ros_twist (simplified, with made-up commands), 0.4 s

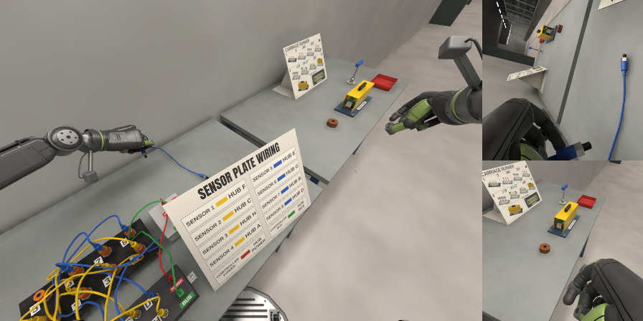R 466 -357 340, 29 36 -89, 77 -64 -1, 13, tips 18 27 106, 18 67 108, 6 43 75, -10 40 66, -21 39 59. L 571 349 157, 55 7 -83, -34 93 -15, 2, tips 18 -34 106, 18 -58 108, 7 -45 62, -10 -43 56, -22 -42 51. Base. Head 0 48. Camera 101 0 618, 67 0 -74, 0 -100 0

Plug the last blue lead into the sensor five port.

right_twist: {linear: {x: 0.000, y: 0.000, z: 0.000}, angular: {x: 0.00, y: 0.00, z: 0.00}}
right_gripper: {position: 0.013}
right_thumb: {thumb_x: 0.000, thumb_y: 0.000, thumb_z: 0.000}
right_index: {index_x: 0.000, index_y: 0.000, index_z: 0.000}
right_middle: {middle_x: 0.000, middle_y: 0.000, middle_z: 0.000}
right_ring: {ring_x: 0.000, ring_y: 0.000, ring_z: 0.000}
right_little: {little_x: 0.000, little_y: 0.000, little_z: 0.000}
left_twist: {linear: {x: 0.021, y: 0.075, z: 0.042}, angular: {x: 0.30, y: -0.59, z: -0.23}}
left_gripper: {position: 0.000}
left_thumb: {thumb_x: 0.000, thumb_y: 0.000, thumb_z: 0.000}
left_index: {index_x: 0.000, index_y: 0.000, index_z: 0.000}
left_middle: {middle_x: 0.000, middle_y: 0.000, middle_z: 0.000}
left_ring: {ring_x: 0.000, ring_y: 0.000, ring_z: 0.000}
left_little: {little_x: 0.000, little_y: 0.000, little_z: 0.000}
cmd_vel: {linear: {x: 0.000, y: 0.000}, angular: {z: 0.000}}
head: {pan: 0.00, tilt: 0.00}
